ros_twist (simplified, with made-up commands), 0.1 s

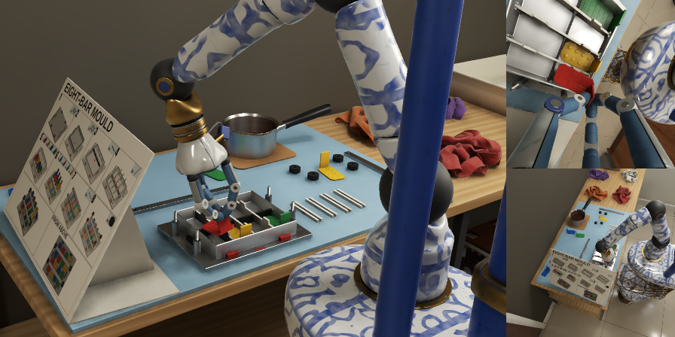R 338 181 109, -24 -24 -94, -97 6 23, 0, tips 0 -8 146, 5 5 144, -6 5 144. Base. Camera -595 789 701, 74 -53 -41, -57 -82 4

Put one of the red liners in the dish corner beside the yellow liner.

twist: {linear: {x: 0.002, y: 0.000, z: -0.028}, angular: {x: 0.00, y: 0.00, z: 0.00}}
gripper: {position: 0.026}
thumb: {thumb_x: 0.000, thumb_y: 0.007, thumb_z: -0.009}
index: {index_x: 0.010, index_y: -0.001, index_z: 0.001}
middle: {middle_x: -0.011, middle_y: -0.001, middle_z: 0.001}
cmd_vel: {linear: {x: 0.000, y: 0.000}, angular: {z: 0.00}}
